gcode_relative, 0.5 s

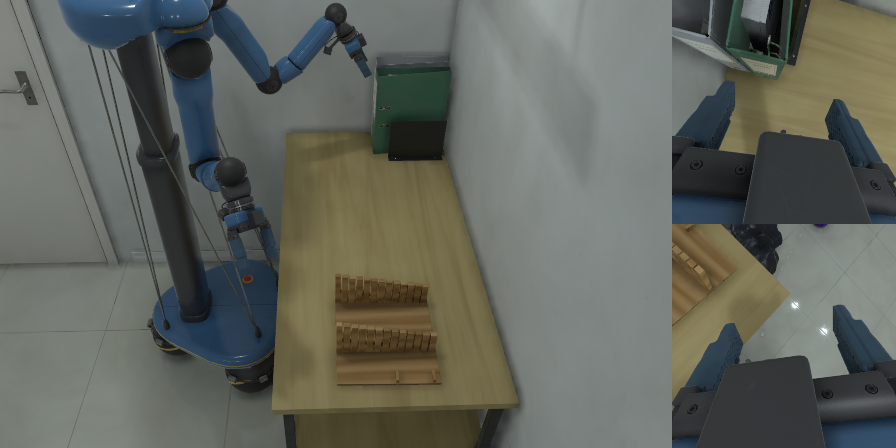R 248 -577 1135, 28 -62 -73, -60 -71 37, 94. L 578 351 1175, 48 4 -87, 6 -100 -1, 94. Base. Camera 397 -1579 2155, 3 74 -67, 100 -4 1

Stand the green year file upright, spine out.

M2
